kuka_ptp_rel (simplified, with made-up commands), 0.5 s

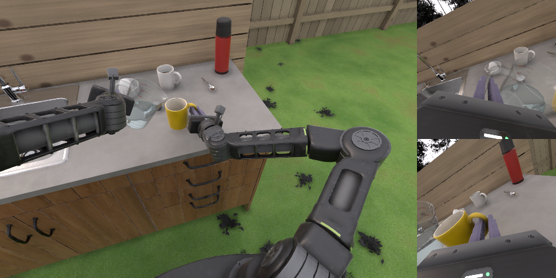R joints 58 58 71 129 15 -59 117, 657 -157 93, 96 5 -26, -3 -96 -29, 11. L joints 5 23 32 110 64 -45 69, 692 105 207, 91 9 -40, -15 -84 -52, 10. Torso joints 535. Camera 49 -24 631, 63 -20 -75, -30 -96 0

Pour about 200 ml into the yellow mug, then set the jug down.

R: PTP_REL {A1 -0.27, A2 0.18, A3 -0.38, A4 -0.03, A5 -0.66, A6 -0.41, A7 -0.07}
R: GRIP(0.0)
L: PTP_REL {A1 -8.76, A2 3.17, A3 -1.03, A4 -3.67, A5 0.54, A6 -12.96, A7 -14.48}
L: GRIP(0.0)
